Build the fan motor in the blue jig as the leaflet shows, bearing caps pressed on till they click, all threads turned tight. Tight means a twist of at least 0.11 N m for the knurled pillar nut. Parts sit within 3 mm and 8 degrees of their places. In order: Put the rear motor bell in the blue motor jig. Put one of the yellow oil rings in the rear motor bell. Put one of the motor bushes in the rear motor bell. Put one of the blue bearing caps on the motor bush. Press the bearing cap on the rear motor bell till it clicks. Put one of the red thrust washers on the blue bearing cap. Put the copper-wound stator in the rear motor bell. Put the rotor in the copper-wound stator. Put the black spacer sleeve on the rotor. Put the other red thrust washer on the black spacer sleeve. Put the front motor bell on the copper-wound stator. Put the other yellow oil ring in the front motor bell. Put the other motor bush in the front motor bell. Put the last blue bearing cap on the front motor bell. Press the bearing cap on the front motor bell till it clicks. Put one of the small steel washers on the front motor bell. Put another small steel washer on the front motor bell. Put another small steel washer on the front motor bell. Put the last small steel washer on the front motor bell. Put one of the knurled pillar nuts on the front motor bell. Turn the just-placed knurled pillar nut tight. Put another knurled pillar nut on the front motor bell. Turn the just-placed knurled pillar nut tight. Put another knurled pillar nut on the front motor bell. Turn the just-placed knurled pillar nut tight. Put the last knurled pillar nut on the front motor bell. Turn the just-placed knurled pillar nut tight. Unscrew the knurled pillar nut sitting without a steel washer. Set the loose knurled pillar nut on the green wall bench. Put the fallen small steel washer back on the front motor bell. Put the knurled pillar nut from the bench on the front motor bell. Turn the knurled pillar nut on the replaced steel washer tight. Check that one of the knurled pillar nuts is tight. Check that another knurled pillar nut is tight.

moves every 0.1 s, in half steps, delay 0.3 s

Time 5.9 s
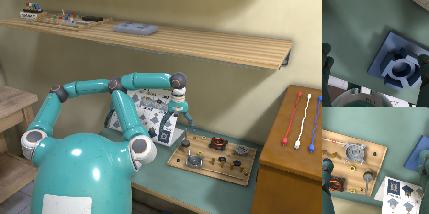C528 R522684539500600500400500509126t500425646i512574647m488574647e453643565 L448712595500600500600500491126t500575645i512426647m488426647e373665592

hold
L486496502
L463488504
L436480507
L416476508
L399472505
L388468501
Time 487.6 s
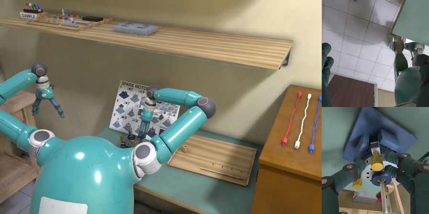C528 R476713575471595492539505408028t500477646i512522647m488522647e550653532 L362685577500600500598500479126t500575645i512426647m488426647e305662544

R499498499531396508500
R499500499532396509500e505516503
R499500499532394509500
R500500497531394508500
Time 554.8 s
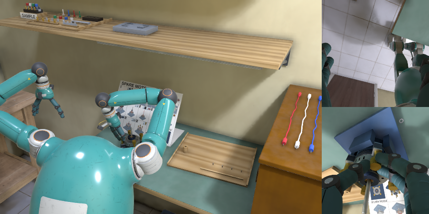C528 R453714566529595510439510579008t500484646i512508646m488510646e510654561 L362685578500600500598500479126t500575645i512426647m488426647e305662544

R499502499535616512500t500493500i500511500m500508499
R499500499535614512500t500496500i500513501m500509499e493466483
R499500501533610513500i500511501m500507499
R499500501536610514500i500504501m500503500
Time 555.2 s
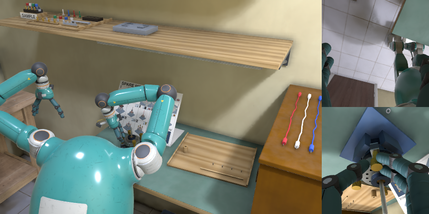C528 R452714566529595510512486598018t500480646i512513646m488516647e509646558 L362685577500600500598500479126t500575645i512426647m488426647e305662544

R499500501536612514500
R499500501535614512500m500499500
R500498503535614512500
R500498503536612514500e489470478
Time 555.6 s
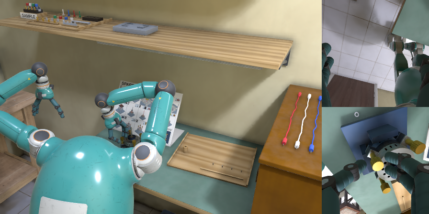C528 R452714566529595510580470552028t500478646i512522647m488522646e507640555 L362685577500600500598500479126t500575645i512426647m488426647e305662544

R500500503536614514500
R501500501536614514500e486466475
R501498501536614514500
R500498500535612512500e491482487
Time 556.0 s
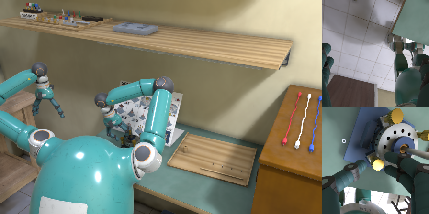C528 R452714567529595510594474477027t500478646i512522647m488522646e505635550 L362685577500600500598500479126t500575645i512426647m488426647e305662544

R501500501533608513500t500503500i500497500m500498500e500500500
R501500501535608512500t500506500i500495500m500496500
R503500500535610512500i500495500m500496500e500496497
R501500499533610513500t500506500i500495500m500496500e501502499
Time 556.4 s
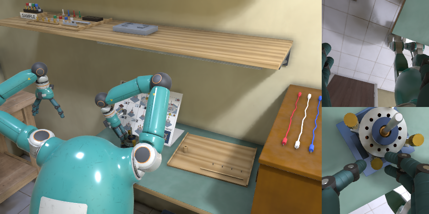C528 R452714567529595510544496410027t500478646i512522647m488522646e503630547 L362685577500600500598500479126t500575645i512426647m488426647e305662544

R503500500533608513500t500506500i500495500m500496500e501500499
R501498499533608511500t500503500i500495500m500496500e501498499
R500500497532608512500t500500499i500494500m500496500e497496497
R500502497525584510500i500500499m500496500
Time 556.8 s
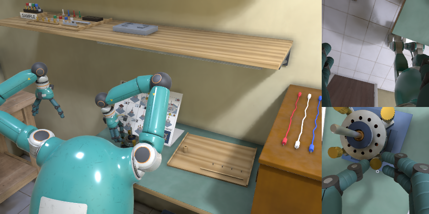C528 R453714567528595510465520409015t500484646i512516647m488517646e503630547 L362685577500600500598500479126t500575645i512426647m488426647e305662544

R500498500512540505500m500496500e501500499
R499500501496484498500i500499500m500501500e520536528
R499500501479430492500t500506498i500495499m500498499e530558546
R500502503468398488500t500510497i500492498m500495498
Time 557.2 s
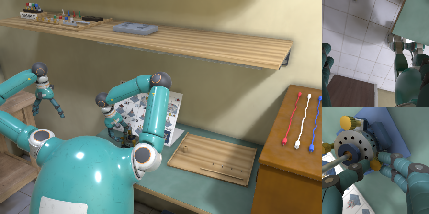C528 R453714566529595509415530456013t500483646i512512647m488513647e503629546 L362685577500600500598500479126t500575645i512426647m488426647e305662544

R499500501465388488500t500512495i500491497m500493497
R497500500465388488500i500490496m500493497
R497502500464386486500t500510496
R497502500464386486500m500494498e499518511
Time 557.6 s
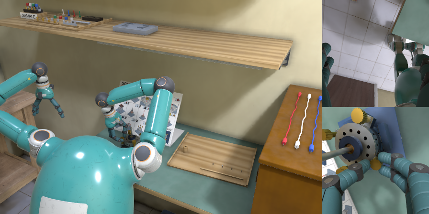C528 R453714567529595510462521410009t500485645i512512647m488511646e508640554 L362685577500600500598500479126t500575645i512426647m488426647e305662544

R496500498465390488500i500490496
R497500497465390488500t500505499i500492497m500498500
R499500499465388488500t500506498i500490496m500498499e502526514
R499500499464386486500m500497499
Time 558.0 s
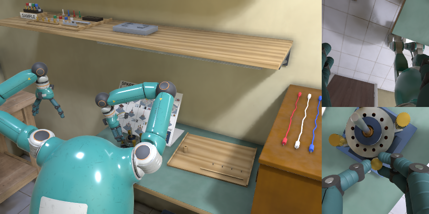C528 R452714567529595510534499406008t500487645i512512647m488510645e509645557 L362685577500600500598500479126t500575645i512426647m488426647e305662544

R497500497464384486500
R499502499465386488500i500489496
R500502497465386488500t500507498i500488495m500495498e499518508
R500500497464384486500t500507497i500487494e499496499
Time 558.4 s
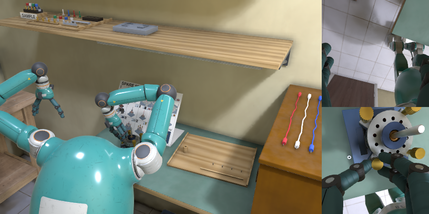C528 R452714567529595510591476466008t500487645i512513647m488510646e509651560 L362685577500600500598500479126t500575645i512426647m488426647e305662544

R500500497464386486500t500505498i500488495m500495498
R500500500464386486500t500503499i500490496m500496498e499502501
R500500500465390488500t500505499m500495498e500500500
R500500500465392488500t500507498i500489496m500494497e500506503
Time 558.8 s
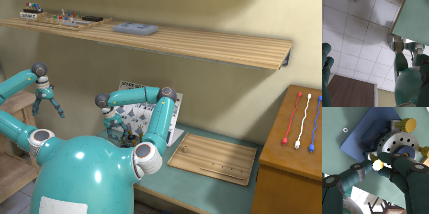C528 R452714566529595510574471561007t500488644i512512647m488511646e510654562 L362685577500600500598500479126t500575645i512426647m488426647e305662544

R500500500465392488500t500508497m500493497e501498499
R499500499465390488500
R500500497465390488500e501510504
R499502499469400490500m500494497e500494497
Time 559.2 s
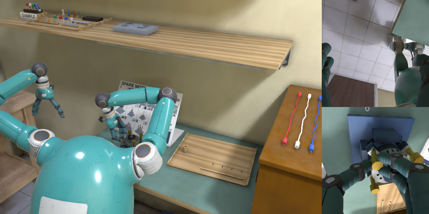C528 R453714566529595510512486598008t500487645i512511646m488511646e510654561 L362685577500600500598500479126t500575645i512426647m488426647e305662544

R499502499481440493500
hold
R500500497
hold
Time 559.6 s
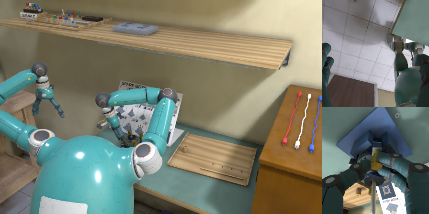C528 R453714566528595510442509581008t500486646i512510646m488510646e510654561 L362685578500600500598500479126t500575645i512426647m488426647e305662544

Rt500507497i500494498m500496499
Rt500502499i500498499m500499499e498486494
R500500497503512500500t500499500i500501500m500501500e497472487
R499500496517552504500t500498500i500502500m500502500e495462483
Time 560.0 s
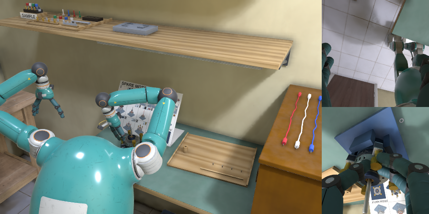C528 R453714566528595510439510579008t500485646i512510646m488511646e510654562 L362685578500600500598500479126t500575645i512426647m488426647e305662544

R497502497529592509500t500497500i500503500m500503500
R499502499535612512500t500495500i500506500m500503499e493466483
R500502500536612514500t500494500i500510501m500507500
R499498501536612514500i500508501m500507500
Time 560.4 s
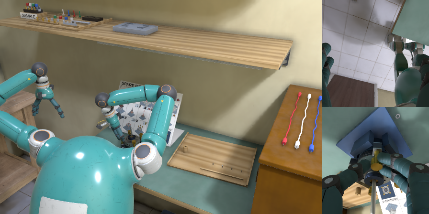C528 R452714566529595510472499596013t500483646i512512646m488515646e509648559 L362685577500600500598500479126t500575645i512426647m488426647e305662544

R499498501533610513500m500505501
R499500501535610512500m500501500
R499500501536614514500
R499500501536614514500e488470481
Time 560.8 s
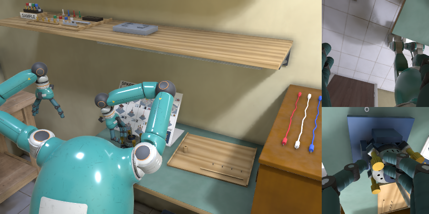C528 R452714566529595509560474575027t500478646i512521646m488522647e508642555 L362685577500600500598500479126t500575645i512426647m488426647e305662544

R500500503536614514500
R500500503535612512500e486466478
R500500503536614514500
R500498503536612514500
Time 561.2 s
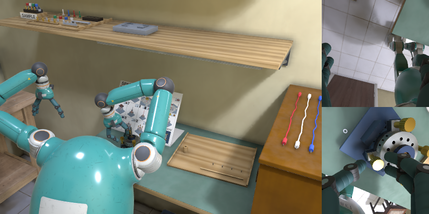C528 R452714566529595510595470508027t500477646i512521646m488522646e505636552 L362685577500600500598500479126t500575645i512426647m488426647e305662544

R501500501533610513500e495490491
R501498501533610513500e500498497
R501500501535608512500t500503500i500498500m500498500e501502501
R503500500533608511500t500506500i500495500m500496500
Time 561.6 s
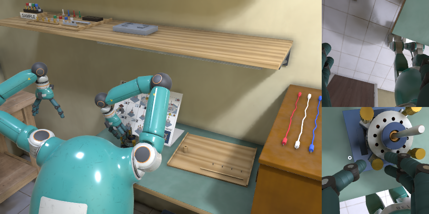C528 R452714567529595510569487429027t500477646i512521647m488522646e503631548 L362685577500600500598500479126t500575645i512426647m488426647e305662544

R501500499532608512500m500496500e499496496
R500498500533608513500t500506500i500495500m500496500e502496496
R503500500535610512500t500506500i500495500m500496500e503500500
R501498499535612512500t500506500i500495500m500496500
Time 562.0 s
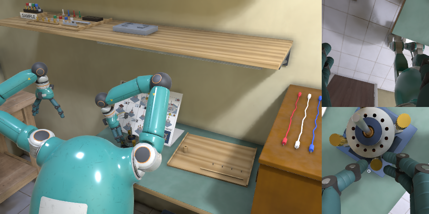C528 R452714567529595510485514402018t500483646i512517647m488518646e503630547 L362685577500600500598500479126t500575645i512426647m488426647e305662544

R501500499535610512500t500500499i500495500m500496500
R500500497526582509500i500500499m500496500e492484485
R499500499512538505500i500501500m500495500
R500500500493480498500t500506498i500498499m500499499e524540533
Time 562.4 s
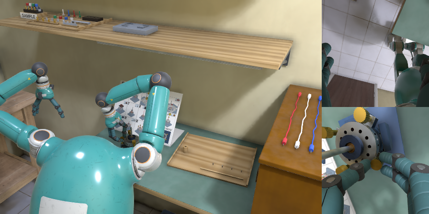C528 R453714567529595510424529442012t500485646i512513647m488514646e502627545 L362685578500600500598500479126t500575645i512426647m488426647e305662544

R500500500476426491500t500511497i500494499m500498499e542580562
R500502503467396489500t500513496i500493498m500497498
R499502501465388488500i500494498m500496498
R496502498464386486500t500511496i500493497m500494498
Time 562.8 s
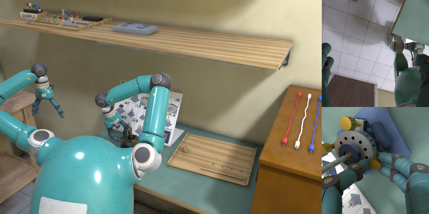C528 R453714567529595510430528435010t500485646i512511646m488512646e506635551 L362685577500600500598500479126t500575645i512426647m488426647e305662544

R496502498464388486500i500492497m500493498e500524516
R496502498465388488500m500494498
R497500497465386488500
R497502497464386486500i500491496e500526516
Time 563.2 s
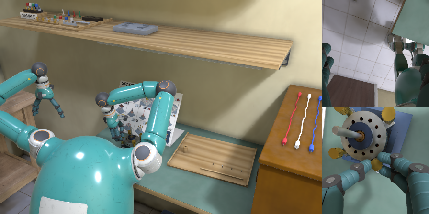C528 R453714567529595510515506401008t500487645i512512647m488512646e508643556 L362685578500600500598500479126t500575645i512426647m488426647e305662544

R497502497464386486500
R499502496464386486500
R499502496464384486500
R500502494464384486500i500489495e501526513
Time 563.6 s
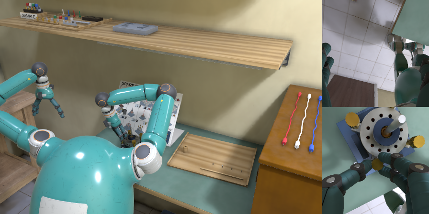C528 R452714567528595510583481447008t500488645i512513647m488512646e509649559 L362685577500600500598500479126t500575645i512426647m488426647e305662544

R502502496464386486500e499502501
R502502496464386486500e499496499
R503500497465388485500e501496499
R501500499464386486500e500500500
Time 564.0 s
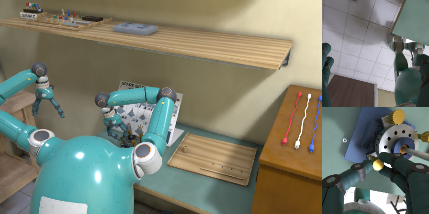C528 R452714566528595510589470534007t500488645i512513647m488513646e509654561 L362685577500600500598500479126t500575645i512426647m488426647e305662544

R501500499464386486500t500506498i500490496
R503500500465388488500t500505498i500492497m500495497e503502500
R501502499465390488500t500506497i500492497m500494497e501498499
R500502500465390488500t500507498i500493498m500495498e500500500
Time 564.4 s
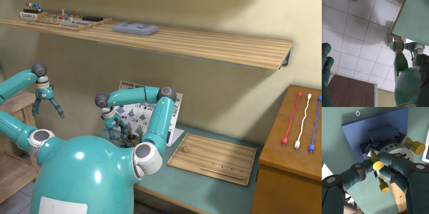C528 R453714566529595510528482594008t500488645i512512646m488513647e510655562 L362685577500600500598500479126t500575645i512426647m488426647e305662544

R500500500465390488500e500500500
R500500500472410490500t500509497i500492498m500494498
R500500500483450493500t500511495i500492497
R499502499495484497500
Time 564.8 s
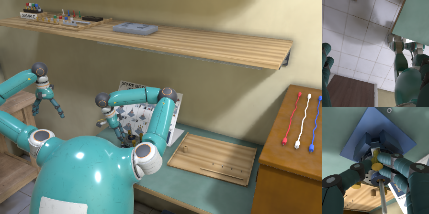C528 R453714566529595510458503591008t500487646i512511645m488512646e510654561 L362685577500600500598500479126t500575645i512426647m488426647e305662544

hold
R499500499500500500500m500494498
hold
Rt500506498i500496499m500496499e499490496
